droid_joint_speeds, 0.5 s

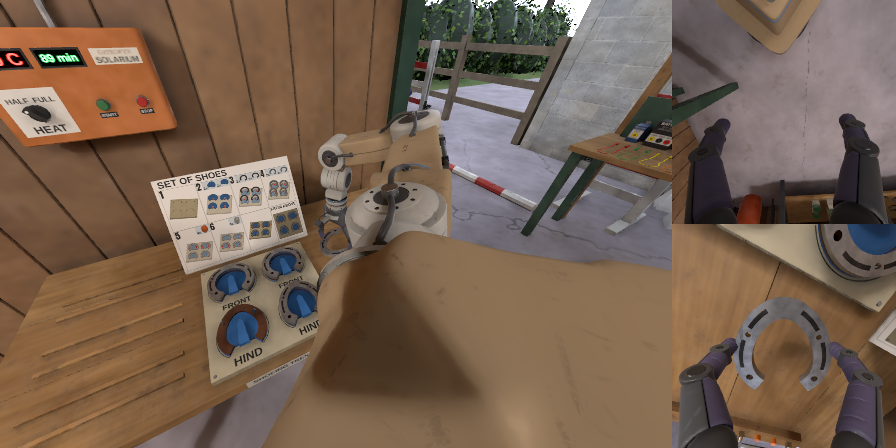R joints 75 99 -95 89 -69 2 106, 186 -640 78, 1 0 -100, 90 -43 1, 106, tips 0 -62 147, 0 60 147. L joints 101 49 -118 124 -70 -6 111, 306 313 97, 0 0 -100, -63 77 0, 126, tips 0 74 147, 0 -73 147. Torso joints 537. Base. Head -75 39. Camera 39 -85 617, 20 -75 -63, -97 -26 0

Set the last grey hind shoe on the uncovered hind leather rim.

[-0.10, -0.16, 0.20, 0.42, -0.11, -0.16, -1.21, 0.28, 0.000, 0.000, 0.000, 0.000, 0.000, 0.000, 0.00, 0.00, 0.00, 0.00, 0.00, 0.00, 0.00, 0.00, 0.000, 0.000, 0.000, 0.000, 0.000, 0.000, 0.000, 0.000, 0.000, 0.000, 0.00, 0.00]
